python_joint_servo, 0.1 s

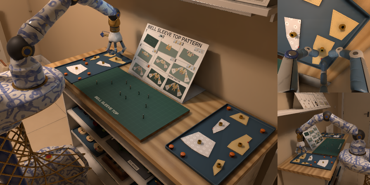R joints -9 52 0 72 0 56 11, 631 91 46, 0 0 -100, 100 -3 0, 28, tips 0 -22 133, 19 11 133, -19 11 133. Torso joints 508. Base. Camera -199 -1088 693, 55 63 -55, 76 -65 0
arm.servo_j([-0.156, 0.910, 0.005, 1.249, -0.008, 0.978, 0.198])
arm.gripper.move(0.028)
arm.move_thumb(0.000, -0.022, 0.133)
arm.move_index(0.019, 0.011, 0.133)
arm.move_middle(-0.019, 0.011, 0.133)
torso.move(0.508)
base.move(0.000, 0.000, 0.000)

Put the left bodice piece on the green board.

arm.servo_j([-0.155, 0.912, 0.005, 1.254, -0.008, 0.973, 0.197])
arm.move_thumb(0.000, -0.021, 0.133)
arm.move_index(0.019, 0.012, 0.133)
arm.move_middle(-0.019, 0.012, 0.133)
